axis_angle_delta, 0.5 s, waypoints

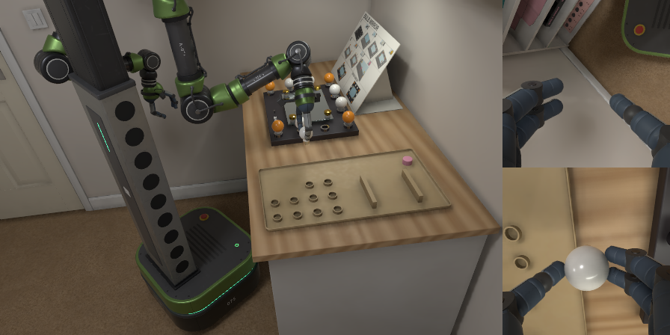R 312 -445 925, -1 -1 -100, 59 80 -1, 37, tips 0 -28 145, 12 27 147, -12 26 147. L 163 219 842, 39 0 -92, -92 0 -39, 46, tips 0 32 145, 12 -31 147, -12 -30 147. Base. Camera -439 -1171 1594, 46 65 -61, 75 -65 -12

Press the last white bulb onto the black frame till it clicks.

right position: 14.6 5.1 -0.5; rotation: 0.02 -0.01 1.00 26.6; gripper: 2.2; thumb: 0.0 0.5 -0.1; index: 0.0 -0.5 -0.1; middle: 0.0 -0.5 -0.1
left position: 0.0 0.0 0.0; rotation: -0.78 -0.62 -0.05 0.1; gripper: 4.6; thumb: 0.0 0.1 0.0; index: 0.0 0.0 0.0; middle: 0.0 0.0 0.0
base: 0.0 0.0 0.0
